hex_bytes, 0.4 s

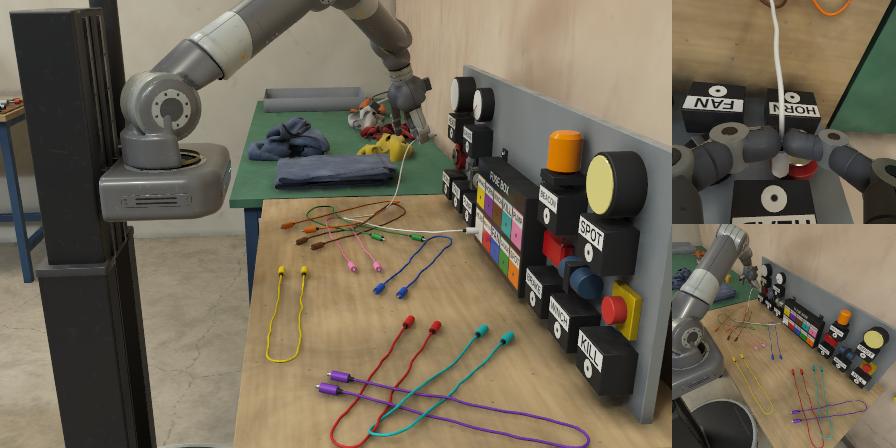R 218 373 1789, 31 94 17, -20 -11 97, 0, tips 0 -14 158, 30 108 169, 0 9 160, -30 108 169. Base. Camera 573, 0 32 95, 100 1 0

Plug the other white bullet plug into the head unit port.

7697F08178048447E7FFF800800800800800800800800800800800800800800800
